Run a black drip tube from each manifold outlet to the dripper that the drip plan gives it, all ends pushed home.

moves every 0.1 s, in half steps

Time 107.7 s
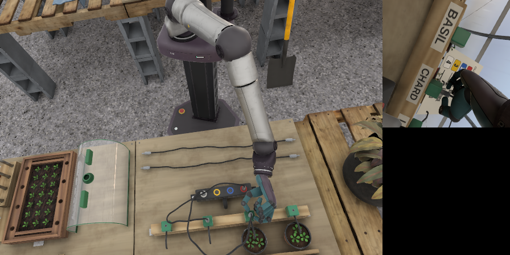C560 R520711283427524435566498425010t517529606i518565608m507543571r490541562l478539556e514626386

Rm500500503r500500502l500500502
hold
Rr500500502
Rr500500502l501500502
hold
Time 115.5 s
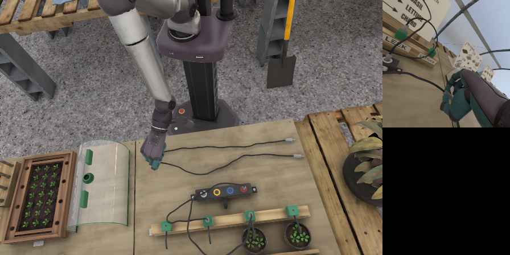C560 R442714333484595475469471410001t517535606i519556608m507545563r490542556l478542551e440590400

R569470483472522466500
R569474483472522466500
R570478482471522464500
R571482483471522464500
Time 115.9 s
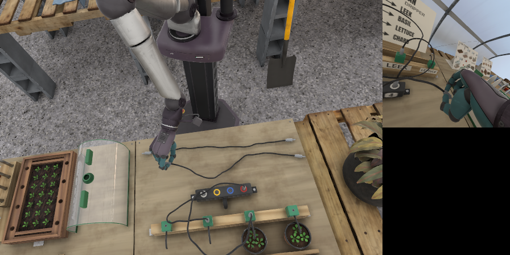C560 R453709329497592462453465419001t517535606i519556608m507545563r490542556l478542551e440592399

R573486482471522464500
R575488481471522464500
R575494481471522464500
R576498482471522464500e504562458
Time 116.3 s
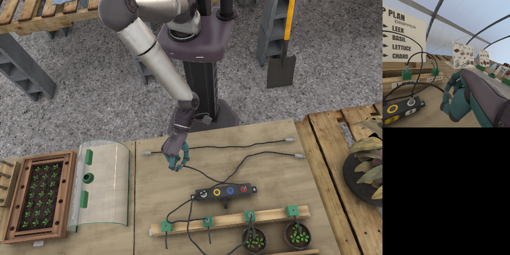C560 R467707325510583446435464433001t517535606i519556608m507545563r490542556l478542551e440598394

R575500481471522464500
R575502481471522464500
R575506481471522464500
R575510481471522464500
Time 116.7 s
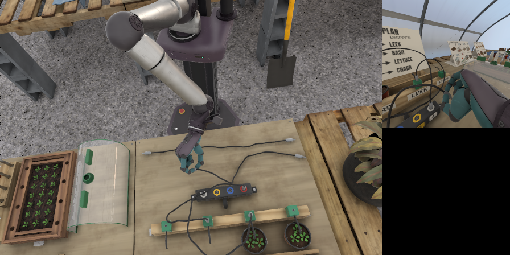C560 R479706321517571432421469447001t517535606i519556608m507545563r490542556l478542551e442609387

R576514482471522464500
R576518480471522464500
R573522479471522464500
R572526478471524464500
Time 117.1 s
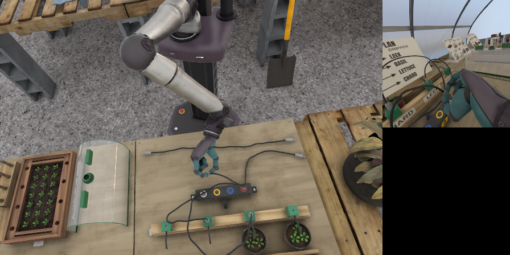C560 R490708317521558421412476460001t517535606i519556608m507545563r490542556l478542551e448622380

R570530479471522464500
R569534477472522466500
R565542476474520467500t502508496i501491494r500501499
R558548476476518470500
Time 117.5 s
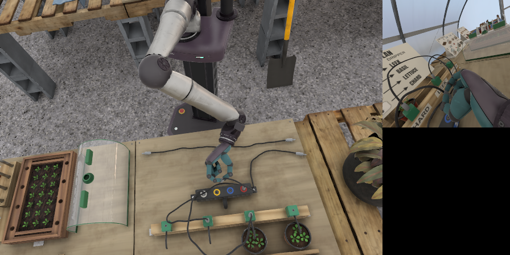C560 R502713312519539410404490475001t517535606i519556608m507545563r490542556l478542551e457637375

R545550479481514477500
R529544482487510484500
R516530487492506491500
R506518495
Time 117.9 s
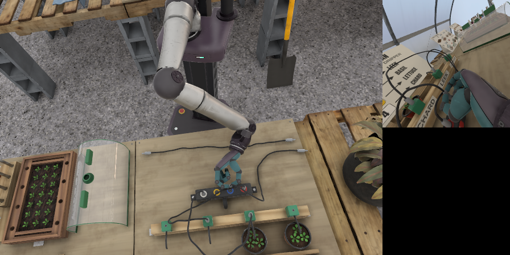C560 R508720308517530406402498482001t518534606i518556608m507545563r490543556l478542551e464648374

hold
hold
hold
hold
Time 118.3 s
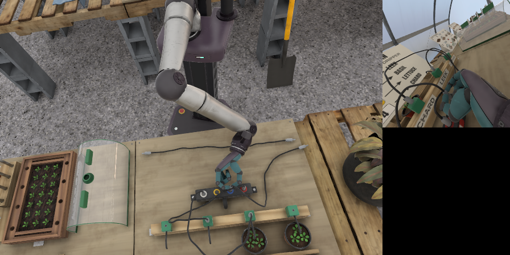C560 R508721308516529406402499483001t518534606i518556608m507545563r490543556l478542551e465649374

hold
hold
hold
hold
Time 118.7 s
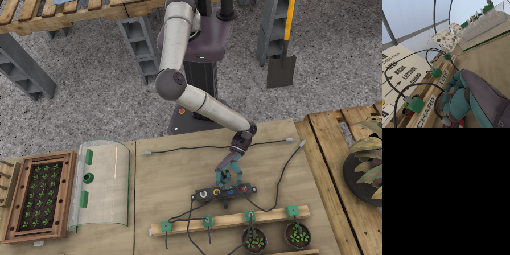C560 R508721308516529406402499483001t518534606i518556608m507545563r490543556l478542551e465649374

hold
hold
R497504503498500501500
R495510504495500504500
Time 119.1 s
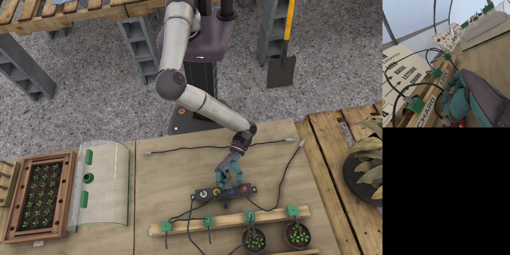C560 R508721308516529406402499483001t518534606i519556608m507545563r490543556l478542551e465649374

R495516504
R497518503
R497518503
R498516504
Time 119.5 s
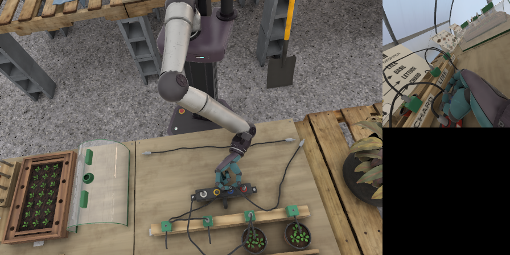C560 R508724308516527405402497483001t518534606i519556608m507545563r490543556l478542551e466652374

R500510503
hold
Rt501510495i502490495
R500502503t501512494i503489494
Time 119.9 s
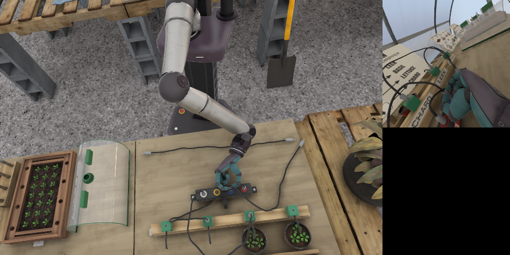C560 R508725308516527405402497483001t518534606i519556608m507545563r490543556l478542551e467653374

Rt501514493i503487492
Rt501516491i501486490
Rt501518490i497486491
Rt502520489i502482488
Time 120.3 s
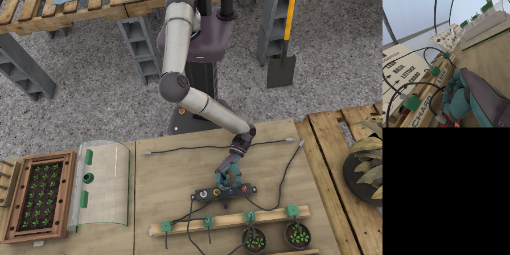C560 R508725308516527405402497483001t518534607i519556608m507545563r490543556l478542551e467653374

hold
Rt502520488
hold
hold
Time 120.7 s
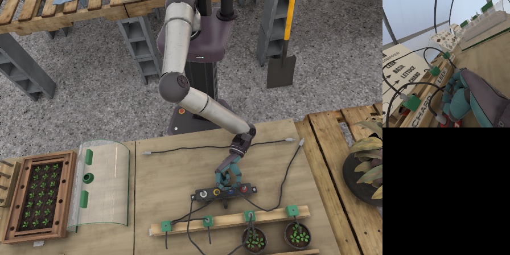C560 R508725308516527405402497483000t518535607i519556609m507545563r490543556l478542551e467653374

R499510506t503521487i504481486
R502518509
R502526509
R502530509
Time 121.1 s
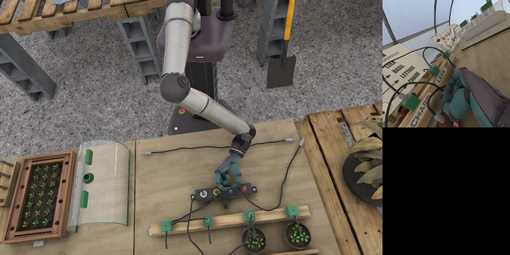C560 R508727308516527405402497483000t519535607i519556609m507545563r490543556l478542551e468654374

R502532509
R502532509
R502526509
R503526510503498500500
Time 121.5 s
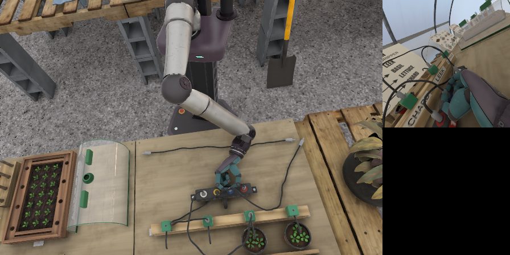C560 R508729308515526405401496483000t521535607i518556609m506544563r490543556l478542551e468656374

R503526507
hold
hold
hold
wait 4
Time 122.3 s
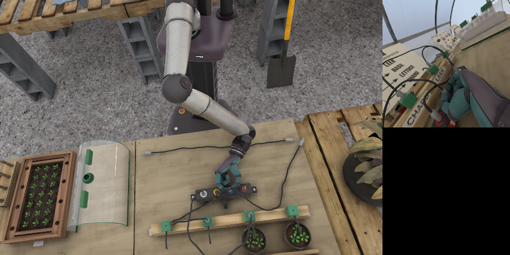C560 R508729308515527405402495483000t522536607i518556609m506544563r490543556l478542551e469656374

hold
R503514503
R501506502
R500500500
R500494500t499515491i503484490
